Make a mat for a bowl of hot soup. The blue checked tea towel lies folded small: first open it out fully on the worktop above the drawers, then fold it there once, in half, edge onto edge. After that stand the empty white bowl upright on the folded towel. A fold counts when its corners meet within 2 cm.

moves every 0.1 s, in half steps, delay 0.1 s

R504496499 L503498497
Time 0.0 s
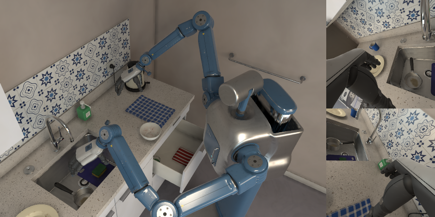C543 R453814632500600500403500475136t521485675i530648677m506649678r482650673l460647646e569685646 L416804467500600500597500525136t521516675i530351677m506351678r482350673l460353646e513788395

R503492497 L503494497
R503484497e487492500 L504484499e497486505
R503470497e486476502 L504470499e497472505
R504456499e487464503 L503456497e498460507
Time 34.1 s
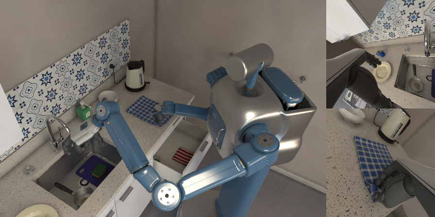C543 R507868613500600499475500597016t522547677i533584678m509583678r486557594l470556585e624835602 L416766467500600500597500525136t521516675i534352677m509351678r486443594l470444585e513751395

R503504497t500504500i500496500m500495500
Rt500505500i500495500m500494500
Rt500505500i500495500m500494500
R504502499t500506500i500495500m500494500
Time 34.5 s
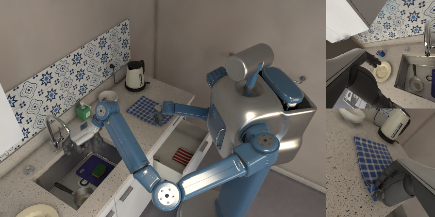C543 R507868613500600499475500597007t521550677i534579678m509578679r486557594l470556585e624835602 L416767467500600500597500525136t521516675i534352677m509351678r486443594l470444585e513751395

Rt500507499i500495500m500494499
Rt500507499i500495500m500493499
Rt500507499i500494500
Rt500504499i500497499m500498499
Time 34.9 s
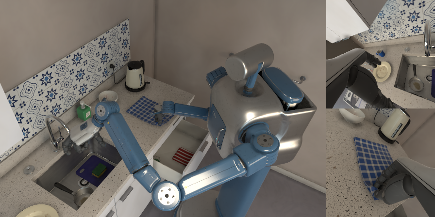C543 R507867613500600499475500597000t522552678i534574679m509573679r486557594l470556585e624835602 L416767467500600500597500525136t521516675i534352677m509351678r486443594l470444585e513751395

Rt502525491i497488495m499489494r500500498l501500498
Rt505544480i494479490m497479488r500500496l501500496
Rt508559469i492475487m496472483r500500496
Rr500500496l501501496
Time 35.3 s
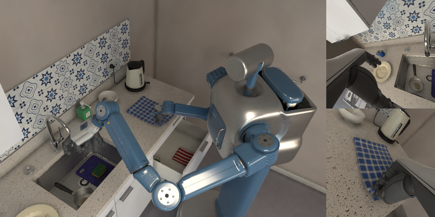C543 R507868613500600499475500597000t522552678i535570678m510573678r486557590l470556581e624835602 L416767467500600500597500525136t521516675i534352677m509351678r486443594l470444585e513751395

R503504497r500500496l501501496
Rm496472483r500500496
Rr500501496l500501497
R503496500r500501496l500501497
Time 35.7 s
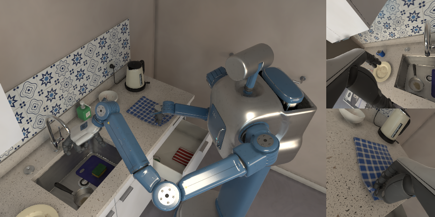C543 R507868613500600499475500597000t522553678i535570678m509571678r486557585l470557577e624835602 L416767467500600500597500525136t521516675i534352677m509351678r486443594l470444585e513751395

R498486507r499501496l500501497
R493476514t507558469r499501497l500501497
R490460519r499501498
R490450522r500502498l500501498
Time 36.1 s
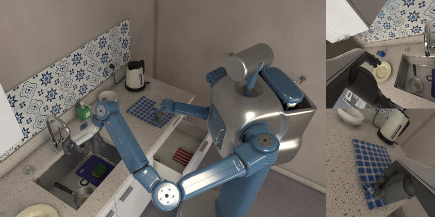C543 R506863615500600499475501597000t523553678i535570678m508569677r486558581l469558573e621835604 L416767467500600500597500525136t521516675i534352677m509351678r486443594l470444585e513751395

R490452522l500501499e463502524
R493462517r500502499
R498476510r499502499
hold
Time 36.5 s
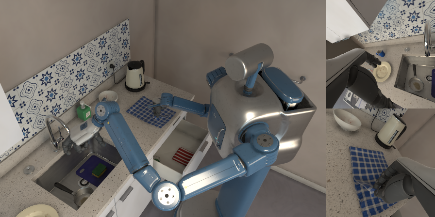C543 R504855619500600499475501597000t523553678i535570678m508569677r486560580l469559572e617835607 L416767467500600500597500525136t521516675i534352677m509351678r486443594l470444585e513751395

hold
hold
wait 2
R502500499
hold
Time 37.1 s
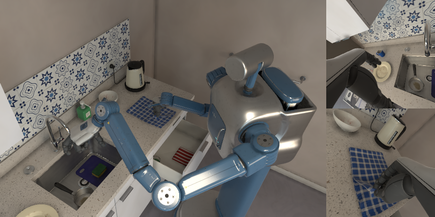C543 R504855619500600500475500597000t523553678i535570678m508569677r485561580l469559572e616835607 L416767467500600500597500525136t521516675i534352677m509351678r486443594l470444585e513751395

hold
hold
R496484501502500499500 Lt500497501i500506501m500504500
R485468505503498497500 Lt500493501i500510501m500507500
R475454508505496496500 Lt500490501i500512500m500510500
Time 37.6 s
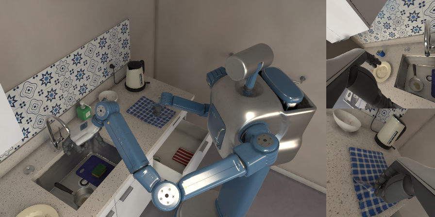C543 R502853620500600500475500597000t523553678i535570678m508569677r485561580l469559572e613836609 L416766467500600500597500525136t522514676i534356678m509353678r486443594l470444585e513751395

R471448509506496495500e426518488 Lt500490501i500510500m500510500
R467442510507496496500e411544418 Lt500490500i500510500m500511500
R464436510509496495500e394552372 Lt500490500i500510500m500511500
R461430510510496494500e380540374 Lt500489500i500511500m500511500
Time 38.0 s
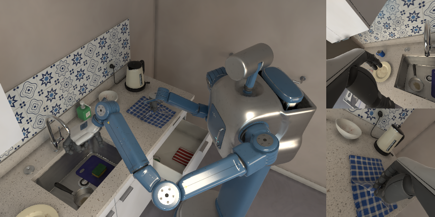C543 R496843623503600504472497596000t523553678i535570678m508569677r485561580l469559572e596843596 L416767467500600500597500525111t522501677i534370678m509367678r486443594l470444585e513751395

R457424511510496494500e371520397 Lt500490500i500511500m500511500
R454418514512496492500e366506418 Lt500489500i500511500m500511500
R451412516513494494500e362492435 Lt500490500i500511500m500511500
R449410518513494494500e363482452 L505498503t500490500i500510500m501511500
